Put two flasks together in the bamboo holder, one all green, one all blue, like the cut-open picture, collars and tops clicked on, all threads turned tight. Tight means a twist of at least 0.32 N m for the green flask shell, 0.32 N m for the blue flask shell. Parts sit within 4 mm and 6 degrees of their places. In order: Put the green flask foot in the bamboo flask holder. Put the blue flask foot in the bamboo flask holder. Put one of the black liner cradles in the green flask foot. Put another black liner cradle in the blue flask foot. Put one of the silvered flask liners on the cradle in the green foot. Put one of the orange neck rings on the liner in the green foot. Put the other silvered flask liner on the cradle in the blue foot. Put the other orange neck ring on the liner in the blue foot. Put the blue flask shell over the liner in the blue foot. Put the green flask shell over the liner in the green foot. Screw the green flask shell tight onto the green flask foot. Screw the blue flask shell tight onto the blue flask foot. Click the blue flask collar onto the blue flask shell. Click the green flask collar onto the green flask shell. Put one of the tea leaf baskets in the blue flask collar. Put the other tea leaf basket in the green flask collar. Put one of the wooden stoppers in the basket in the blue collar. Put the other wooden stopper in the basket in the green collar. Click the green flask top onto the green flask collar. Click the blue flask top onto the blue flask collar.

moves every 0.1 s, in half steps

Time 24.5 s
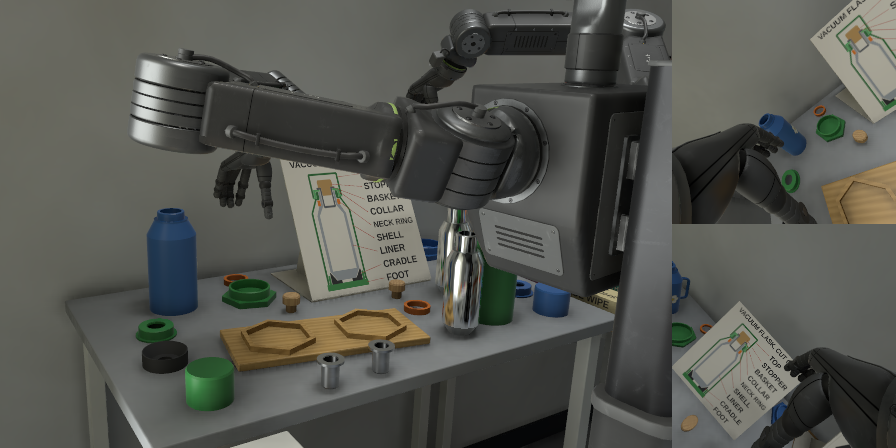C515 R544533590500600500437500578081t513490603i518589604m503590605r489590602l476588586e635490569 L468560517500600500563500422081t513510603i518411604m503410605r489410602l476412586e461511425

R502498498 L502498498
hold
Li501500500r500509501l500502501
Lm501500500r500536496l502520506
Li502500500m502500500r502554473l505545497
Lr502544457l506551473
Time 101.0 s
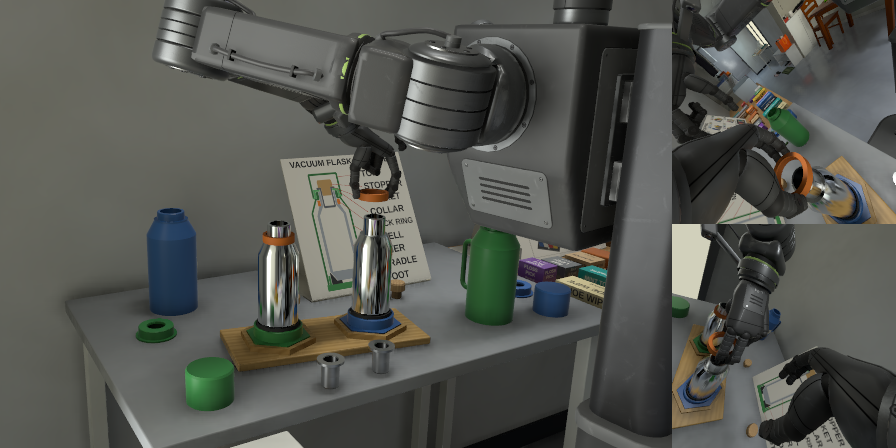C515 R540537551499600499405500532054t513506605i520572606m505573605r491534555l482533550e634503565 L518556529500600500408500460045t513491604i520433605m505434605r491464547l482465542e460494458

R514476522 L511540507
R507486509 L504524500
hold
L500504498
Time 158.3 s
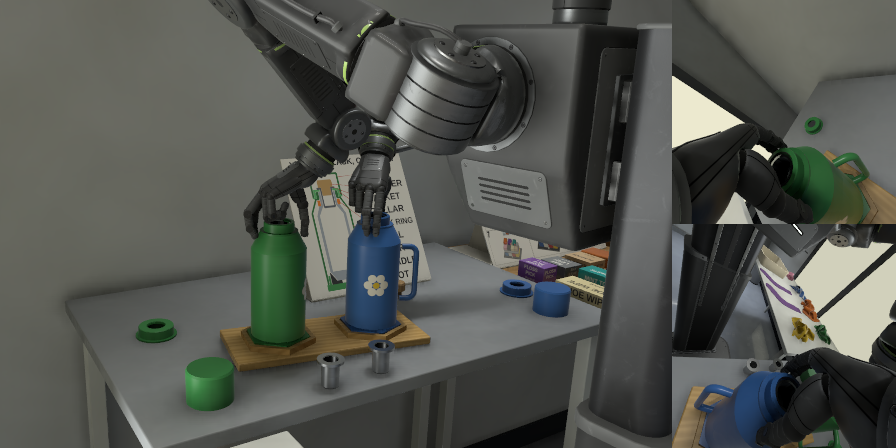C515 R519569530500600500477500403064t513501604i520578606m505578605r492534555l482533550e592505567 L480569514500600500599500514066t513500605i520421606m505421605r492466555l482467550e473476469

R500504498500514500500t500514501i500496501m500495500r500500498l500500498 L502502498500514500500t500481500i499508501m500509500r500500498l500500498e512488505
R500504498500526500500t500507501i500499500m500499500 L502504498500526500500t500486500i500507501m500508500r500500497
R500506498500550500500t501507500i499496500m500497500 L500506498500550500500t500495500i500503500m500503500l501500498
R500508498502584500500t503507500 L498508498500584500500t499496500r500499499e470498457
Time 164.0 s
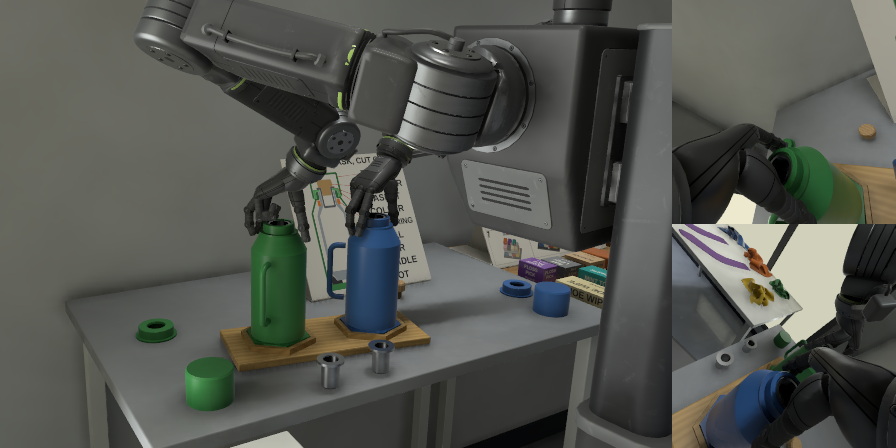C515 R519569529501600502432502427081t513492604i520587605m505587605r492534555l483533550e598497568 L480570514501600500593499463081t513508604i519415606m505414605r492466555l482467550e459489454

R502498498496410502500 L500496498500412504500e573432592
R502498498498438502500 L500496500500440502500
L500496498500466502500
hold
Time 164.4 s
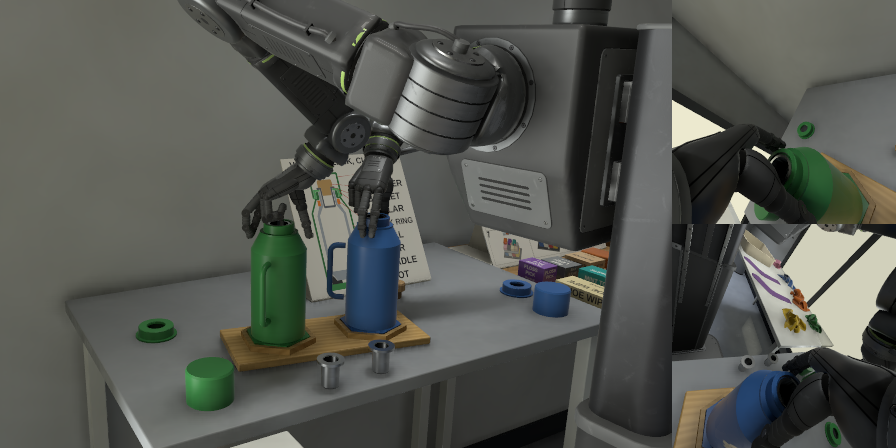C515 R520569530500600500466500406081t513492604i520587605m505587605r492534555l483533550e594504568 L480569514500600500600500502081t513508604i519415606m505414605r492466555l482467550e468481465

R500498496500496500500
hold
hold
hold
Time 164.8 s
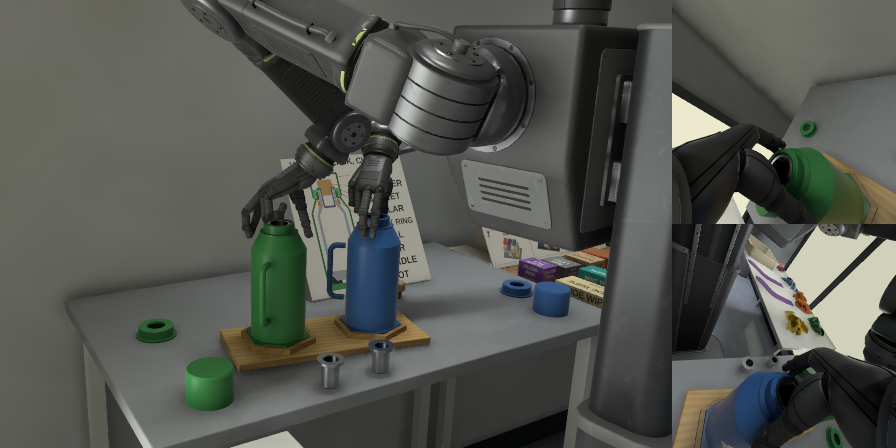C515 R520569529500600500468500405081t513492604i520587605m505587605r492534555l483533550e593504568 L480569514499600500600500504081t513508604i519415606m505414605r492466555l482467550e468481466

R500500498t500504500i500496500m500496500 Lt500495500i500502500m500504500e506494505
Rt500510500i500491500m500490500 Lt500489500i500507500m500510500e511486507
Rt500508501i500494501m500498500 Lt500492500i501509499m500511500
Rt500519501i499492501m500491500r499500499l500500499 L502500498500500498500t499495500m500505500
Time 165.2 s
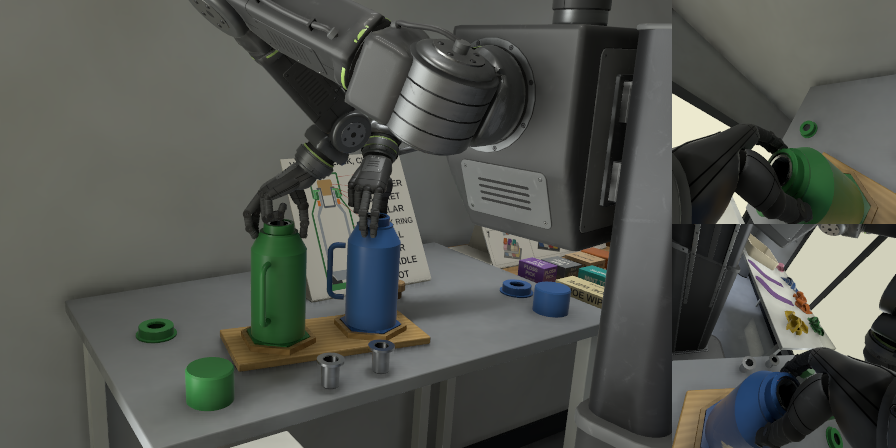C515 R519569529500600500468500405067t513500605i520579606m505580605r492534555l483533550e593504567 L480569514500600500600500504065t513499604i520422606m505422605r492466555l482467550e470479466

R500500498t500502500i500497500m500496500r499500500l500500501 L502502498t500496500i500496499e507494507
R500502498t500497499i500503499m500495500 L502504498t500491501i499496501m500502500r500500499l500500499e511492509
R500506498t500505500i500499500m500497500l500501500 L502506498t500489500i500501501m500506500e515488512
R500508498500502500500m500498500r500500499l500500499 L500506498500502500500m500507500r500499498l500500498e515490512
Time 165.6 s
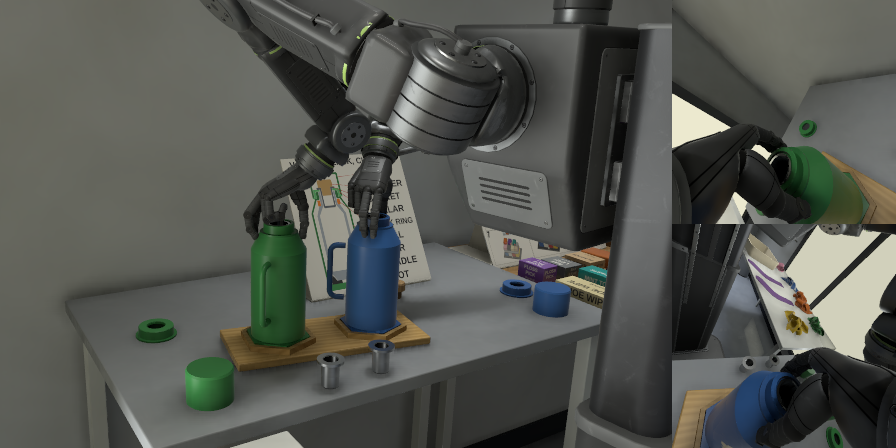C515 R519570529500600500468500405065t513501605i520579606m505578605r491534555l482533550e593504567 L480570514500600500600500504063t513497605i520421606m505422605r492466554l482467549e471477467

R500506498500516500500t500510501i500496501m500497500l500500498 L500508498500516500500
R500506498500534500500t500508500i500497500m500496500r500501498 L500506498500536500500i500502500m500508500
R500506500502564500500 L500506498500572500500
R500506500502588500500t502508500i499498500e536448502 L500506498498602500500e455506433
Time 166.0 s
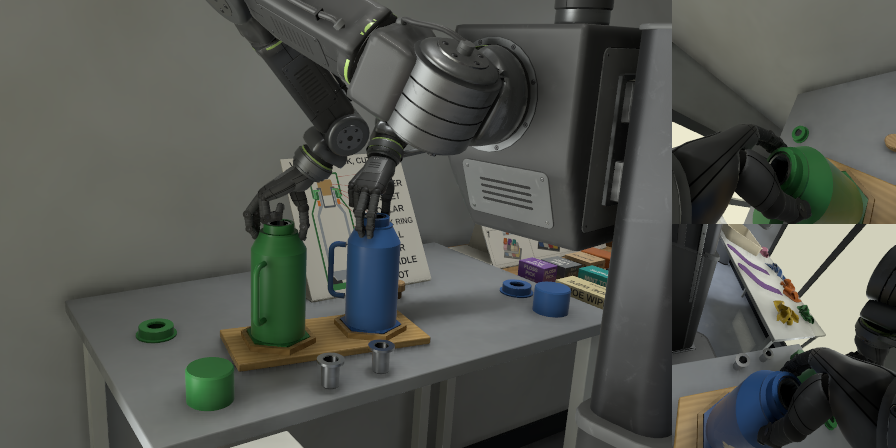C515 R519570529500600501449501414064t512502604i521579605m506579605r491534553l482533548e595503568 L480570514500600500598500481063t513497604i520421606m505423605r492466553l482467548e471475466

R500506498500596500500 L500506498498612500500e433530408
R500504498500592502500 L500506498500606500500m501507500e425552395
R500504500498584502500e486406478 L500506498500598498500e427566390
R504506498498578500500e495452489 L500508498502596498500e436572385
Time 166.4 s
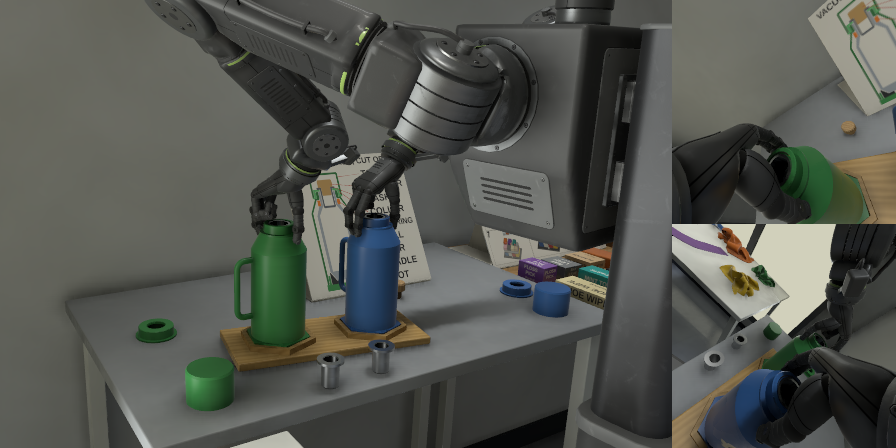C515 R519570529500600502416501445064t514502604i520580605m506579605r491534553l482533548e598490566 L480570514500600499576500435063t513497604i520421606m505422605r492466553l482467548e461481451

R504510496498578500500e515524508 L500508498502596498500e448574388
R502512498498582500500 L500510498502600500500e461572397
R500516500500594502500 L500516498500610500500e470568406
R500520504502604502500 L500524496500622500500e481552430
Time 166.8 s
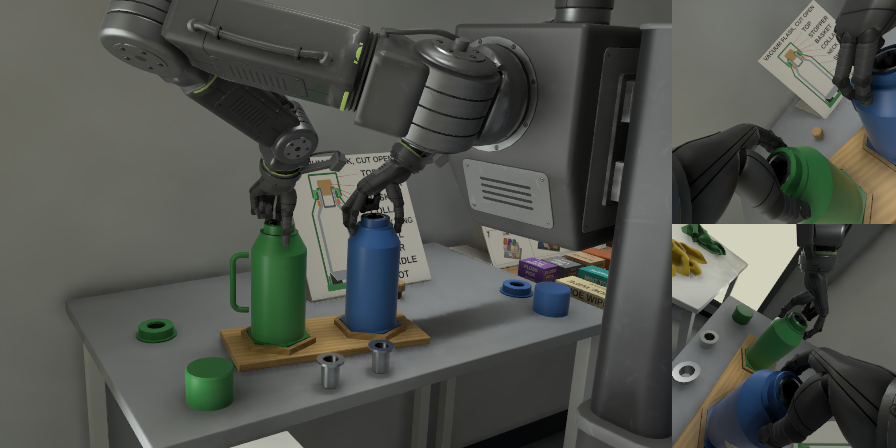C515 R520571529501600500400501492065t511503604i520580605m505580604r491534553l482533548e600494568 L480570514500600499523499403064t513498604i520421606m505422604r492466553l482467548e453491434

R500522504502608502500t501507501m500494501 L500528496500620498500r500500499e490530459
R500526504500604502500e450562497 L498528500502610498500m500507501e496518485
R500526502500602502500e427534488 L496528502502600498500e494546497
R502524502500604500500e402496475 L496528504500600498500e490574499
